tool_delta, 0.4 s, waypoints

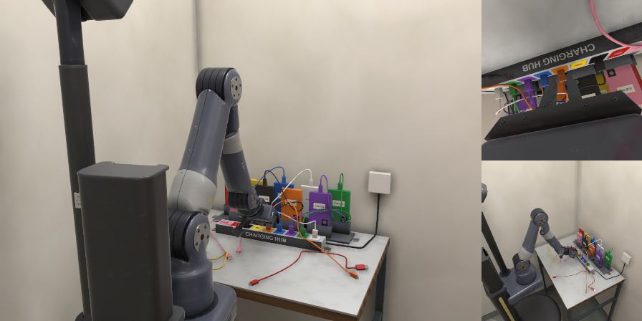R 76 523 1364, 34 62 71, -90 -1 44, 21. Base. Camera 590, 0 22 97, 100 1 0

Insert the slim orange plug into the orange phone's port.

R502470450505514487494 B500500500
